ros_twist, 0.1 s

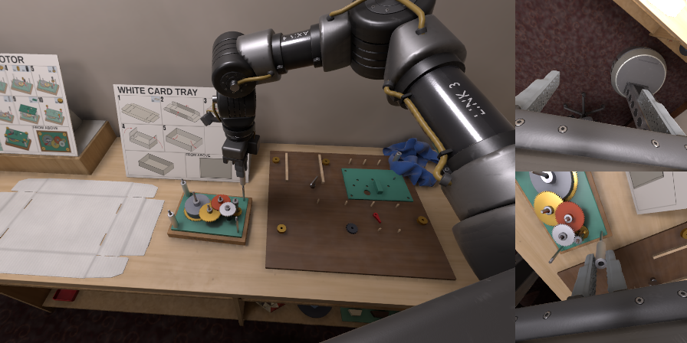R 552 -109 174, -1 0 -100, 85 -52 0, 15. L 295 459 312, 0 0 -100, 0 -100 0, 110. Base. Head -17 48. Camera 125 -23 652, 64 -19 -75, -29 -96 0

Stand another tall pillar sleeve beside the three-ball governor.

right_twist: {linear: {x: 0.001, y: 0.001, z: -0.015}, angular: {x: 0.00, y: 0.00, z: 0.00}}
right_gripper: {position: 0.000}
left_twist: {linear: {x: 0.000, y: 0.000, z: 0.000}, angular: {x: 0.00, y: 0.00, z: 0.00}}
left_gripper: {position: 0.110}
cmd_vel: {linear: {x: 0.000, y: 0.000}, angular: {z: 0.00}}
head: {pan: 0.00, tilt: 0.00}
